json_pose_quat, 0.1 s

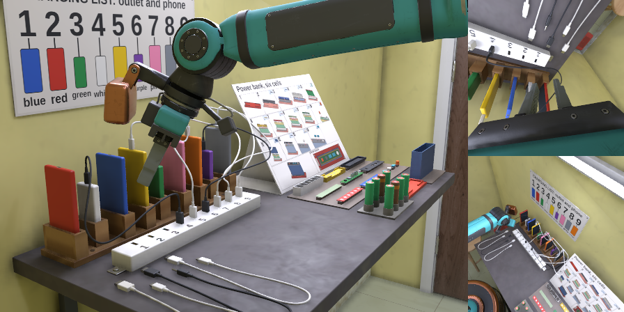R 617 314 164, 30 33 -89, -74 68 0, 30. Base. Camera -55 752 384, 71 -67 -23, -69 -73 -1
{"arm": {"position": [0.617, 0.314, 0.164], "rotation": [0.211, -0.391, 0.891, 0.093], "gripper": 0.030}, "base": [0.000, 0.000, 0.000]}

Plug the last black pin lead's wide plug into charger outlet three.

{"arm": {"position": [0.594, 0.317, 0.137], "rotation": [0.292, -0.283, 0.909, 0.089]}}
